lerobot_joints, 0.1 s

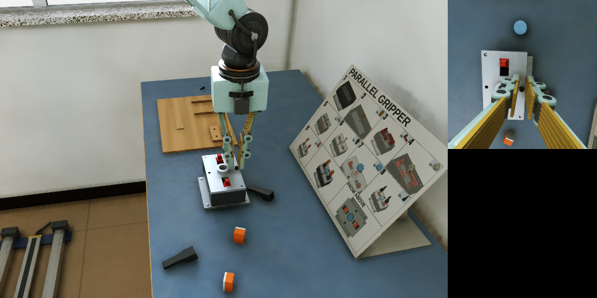R joints -17 42 95 0 43 -68, 817 235 96, 0 0 -100, 100 -10 0, 13. Torso joints 22. Camera 628 -513 710, 16 78 -60, 98 -20 1
{"j1.pos": -16.6, "j2.pos": 41.7, "j3.pos": 94.9, "j4.pos": -0.1, "j5.pos": 43.4, "j6.pos": -67.7, "grip.pos": 7, "t1.pos": 22.2}

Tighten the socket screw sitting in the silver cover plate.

{"j1.pos": -16.7, "j2.pos": 41.7, "j3.pos": 95.0, "j4.pos": -0.1, "j5.pos": 43.5, "j6.pos": -72.7, "grip.pos": 0, "t1.pos": 22.2}
